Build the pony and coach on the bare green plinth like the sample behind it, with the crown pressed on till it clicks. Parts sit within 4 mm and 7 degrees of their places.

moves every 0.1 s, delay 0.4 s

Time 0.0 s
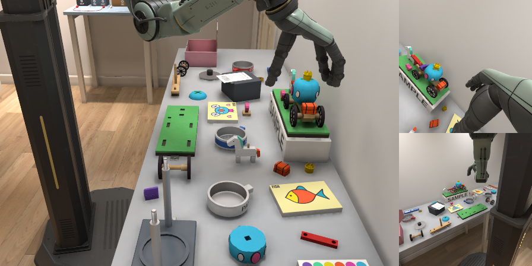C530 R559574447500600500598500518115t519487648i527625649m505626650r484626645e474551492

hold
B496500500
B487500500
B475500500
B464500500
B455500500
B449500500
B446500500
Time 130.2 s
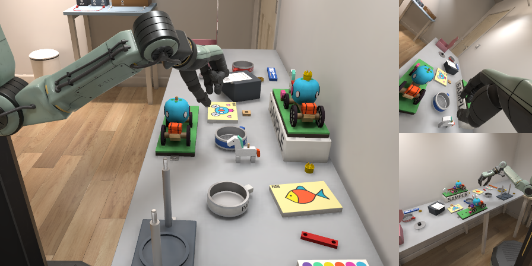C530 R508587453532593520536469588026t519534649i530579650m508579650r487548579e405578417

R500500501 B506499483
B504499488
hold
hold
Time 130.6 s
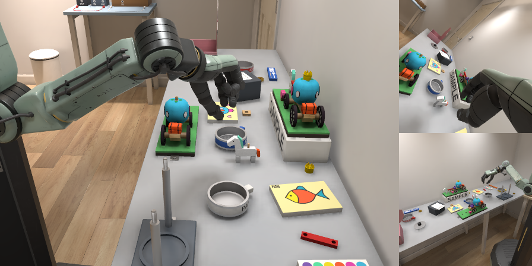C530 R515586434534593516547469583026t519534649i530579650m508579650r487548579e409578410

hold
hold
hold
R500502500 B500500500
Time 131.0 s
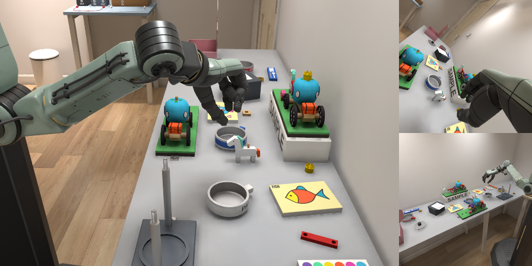C530 R517586429535593515549469581026t519534649i530579650m508579650r487548579e410578408

R500508500e500508500
R500516500e500517500
R500522500e500521500
R500525500e498521500
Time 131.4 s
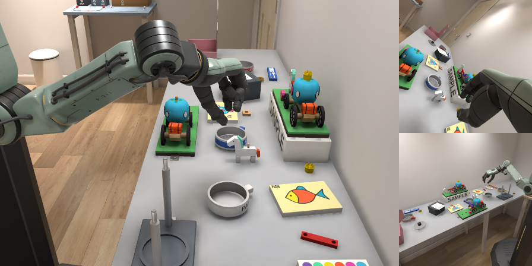C530 R517586429535593515549469581026t519534649i530579650m508579650r487548579e410578408

R500524500e498521500
R500520500e500521500
R500514500e503520499
R500506500e503512499
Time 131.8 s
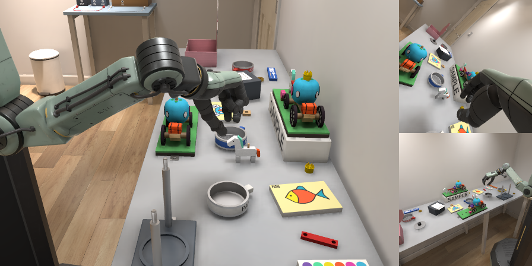C530 R517594429535593515549469581026t519534649i530579650m508579650r487548579e410584408

hold
hold
hold
hold
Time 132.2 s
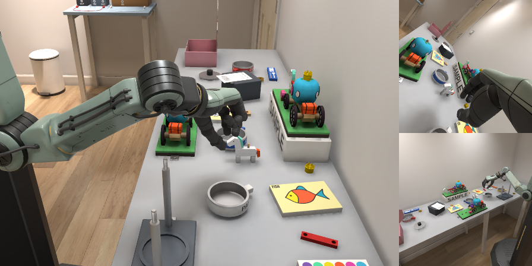C530 R517602429535593515549469581026t519534649i530579650m508579650r487548579e410593408

R505502508499498501500
R511503517498494503500
R517504526497488507500
R522506532494482511500
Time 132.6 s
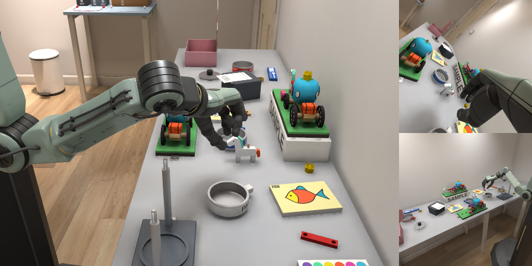C530 R517602429535593515549469581026t519534649i530579650m508579650r487548579e410594408

R524506535492478512500
R523505535491477511500
R520505533491479510500
R519506532491482508500
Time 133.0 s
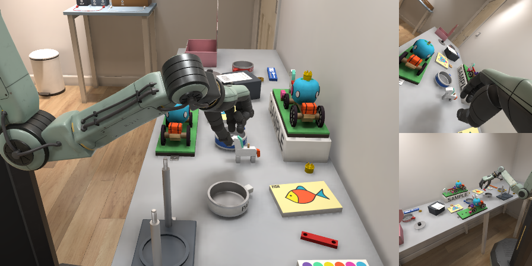C530 R522604438525596515540476588026t519534649i530579650m508579650r487548579e419592408

R517509528493485506500
R510513518496490503500
R504514508498495501500
R501508502
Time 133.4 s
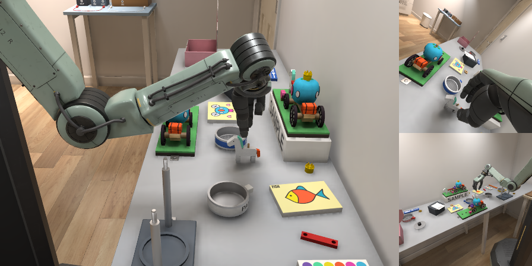C530 R531607453505600506511494599026t519534649i530579650m508579650r487548579e446582413

hold
hold
hold
R497506500
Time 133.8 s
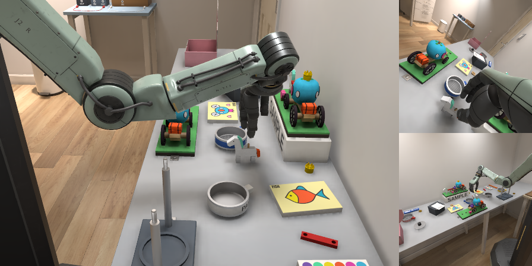C530 R535613460500600500497500600026t519534649i530579650m508579650r487548579e458575418

R494512500500501500500
R495519500
R499524500
R500526500
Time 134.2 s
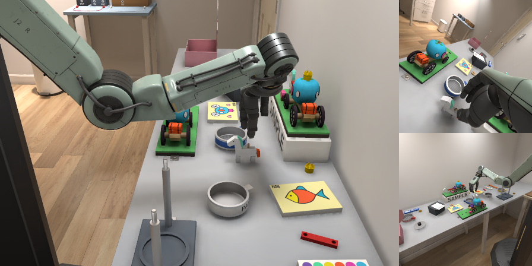C530 R535613460500600500498500600026t519534649i530579650m508579650r487548579e458575418

R500524500
R500518500
R500511500
R500505500
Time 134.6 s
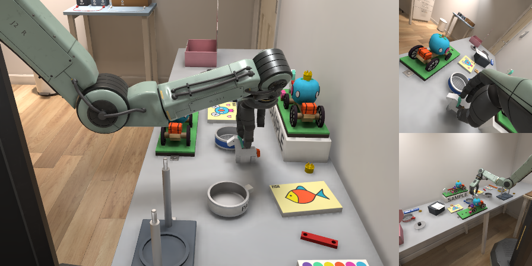C530 R533622460500600500499500600026t519534649i530579650m508579650r487548579e455577418

hold
hold
hold
Rt500504500i500495500m500496500
